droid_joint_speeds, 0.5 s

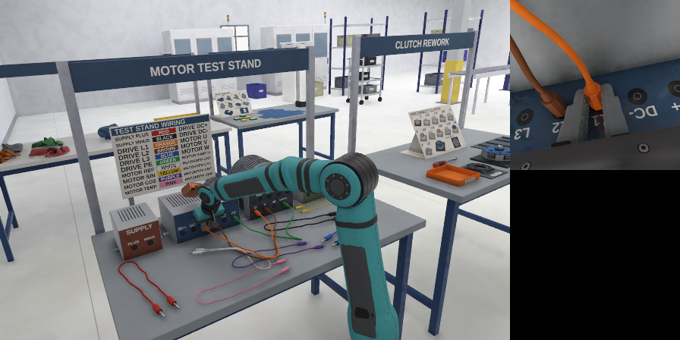R joints -19 6 106 -14 41 27, 769 207 52, 49 0 -87, -1 100 -1, 16. Base. Camera -437 643 735, 82 -46 -33, -51 -86 -5

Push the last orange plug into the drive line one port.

[-0.01, -0.01, 0.00, 0.01, 0.04, -0.01, 0.95, 0.001, 0.000, -0.001]
